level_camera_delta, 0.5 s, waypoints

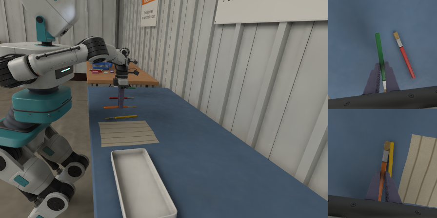R -209 397 1103, 0 100 0, 36 0 -93, 13. L -273 387 1534, 0 100 1, 8 1 -100, 13. Base. Camera 465, 4 33 94, 99 -11 0

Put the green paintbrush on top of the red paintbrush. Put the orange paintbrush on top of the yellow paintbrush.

R509529503501488500487 L504538444498466499487 B500500500
